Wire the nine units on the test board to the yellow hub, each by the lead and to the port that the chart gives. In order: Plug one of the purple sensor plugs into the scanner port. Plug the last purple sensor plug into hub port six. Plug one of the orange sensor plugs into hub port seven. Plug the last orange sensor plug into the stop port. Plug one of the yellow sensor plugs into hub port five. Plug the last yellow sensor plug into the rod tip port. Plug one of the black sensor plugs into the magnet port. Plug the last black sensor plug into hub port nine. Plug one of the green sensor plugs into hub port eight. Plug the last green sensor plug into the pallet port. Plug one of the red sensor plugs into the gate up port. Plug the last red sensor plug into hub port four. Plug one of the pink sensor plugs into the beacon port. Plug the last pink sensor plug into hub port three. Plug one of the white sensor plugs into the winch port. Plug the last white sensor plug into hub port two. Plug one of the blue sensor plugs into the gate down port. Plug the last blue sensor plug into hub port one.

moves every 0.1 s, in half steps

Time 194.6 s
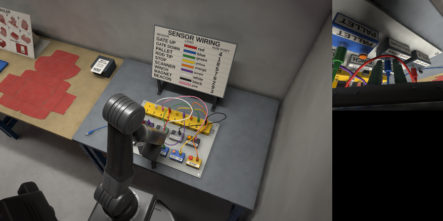C558 R456814400482580557404500470023e456673356

hold
hold
R501480493
R505452484
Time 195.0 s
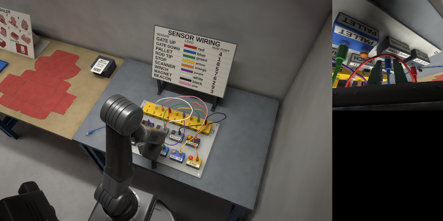C558 R456813400482580557404500470023e454672354

R504418477
R503390480
R500372488
R498364497500500500503
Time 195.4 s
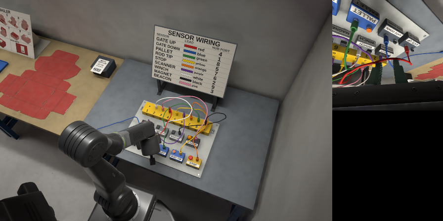C558 R457787396482580557404500470023e433664327

R476392514487506518500
R442438535466516546500
R413482553446524564503
R392510557432530567500
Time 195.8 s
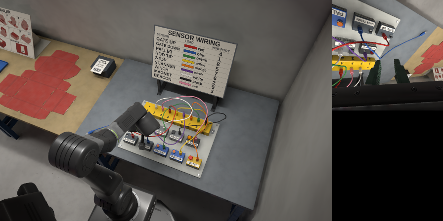C558 R444776403461584538408462489027e428664319

R379526554427532559500
R371532551426530548500
R369536548427530538500
R369540545425530530500
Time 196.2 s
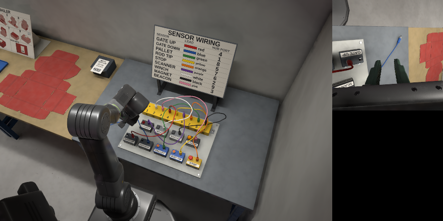C558 R417783413440580505427442536027e433667346

R373546543423528522500
R376554544420528517500
R380564539417528512500
R387572535418528504500
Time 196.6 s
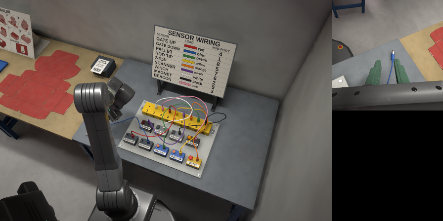C558 R392795422431567474443471577027e426679376

R396580528428522499500
R410588516448514497500
R431582504470508499500
R454566496
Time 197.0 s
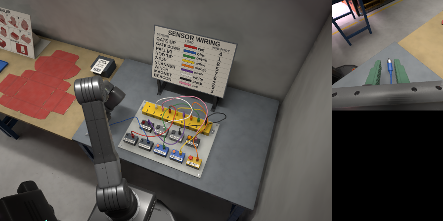C558 R374812425429558459450500587027e416697398

R473542492498502501500
hold
hold
hold
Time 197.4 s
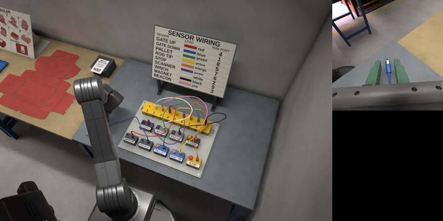C558 R372816425429558459450500587027e413701401

hold
hold
hold
R503498496
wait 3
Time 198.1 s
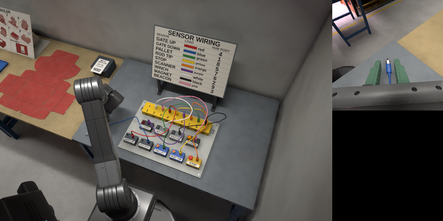C558 R372816424429558459450500587027e413701400

R498512497500500500503
R494526494
R491534491
R491534491
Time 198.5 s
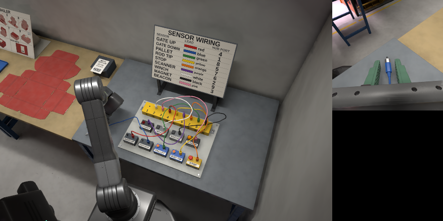C558 R371822423429557459450500587030e412704403

R494528494
R501518497
R502508499
hold
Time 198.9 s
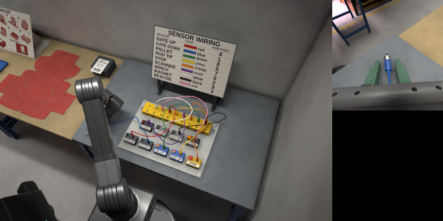C558 R370825423429557459450500587030e411707405

hold
R501498497500500500470
hold
hold
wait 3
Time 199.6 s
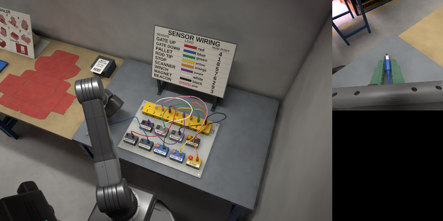C558 R370825423429557459450500587014e411707405

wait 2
R507470505
R517440514499504498500
R538418531496516489500
R558414548491530475500
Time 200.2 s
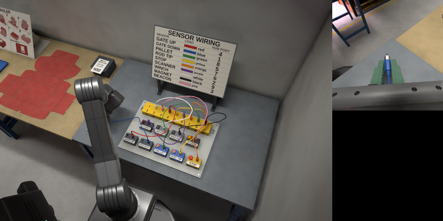C558 R374815427429559462455503589014e415700400

R572416560483548461500
R581426567477564451500
R590436567472566445500
R598446562469562440500
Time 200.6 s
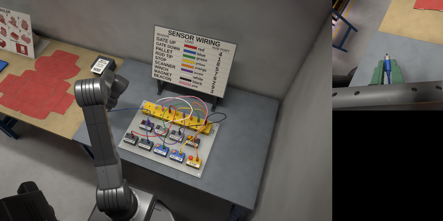C558 R391799441440577478499526596014e421687387

R606454555468552433500
R613458547466540430500
R620464539466532427500
R623470532471528422500
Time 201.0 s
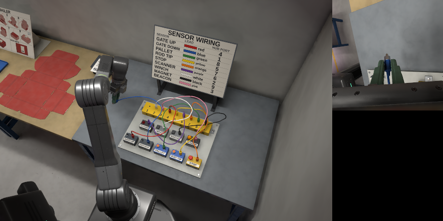C558 R415790452475593472545537581014e422688388

R625476524474526421500
R626486521479524420500
R625512520485522428500
R616538516491518439500
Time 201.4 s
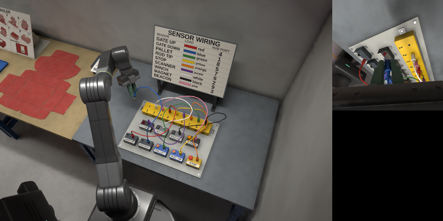C558 R441787457519589459574514565014e421697398

R589564508496512459500
R555580504497506479500
R530578500500502491500
R513562499
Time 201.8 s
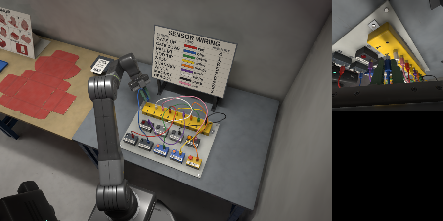C558 R455802459534582455580500560014e424707407

R503532498500498500500
R501510497
hold
hold
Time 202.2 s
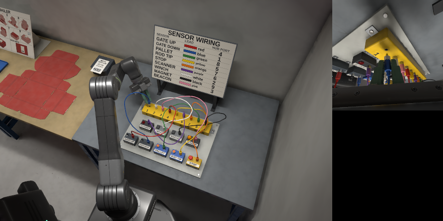C558 R455807459534582455580500561014e424709408

hold
hold
R501506497
R501512497
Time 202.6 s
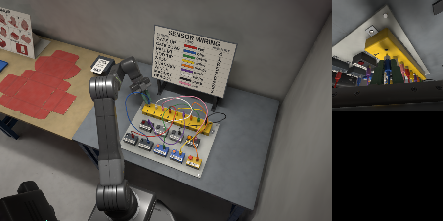C558 R455807459534582455580500561014e424709409

R501516497
R499516498
R499516498
R501518497
